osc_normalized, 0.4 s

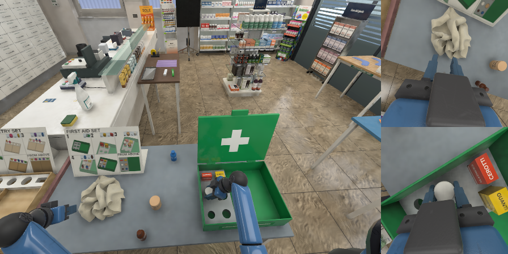R 457 -130 851, 18 46 -87, 93 -36 1, 44. L 369 461 994, 49 9 -87, 17 -99 0, 34. Base. Camera 113 -6 1647, 73 -6 -68, -8 -100 0

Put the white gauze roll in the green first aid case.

[0.000, 0.000, 0.000, 0.000, 0.000, 0.000, -0.26, 0.000, 0.000, 0.000, 0.000, 0.000, 0.000, 0.27, 0.000, 0.000, 0.000]
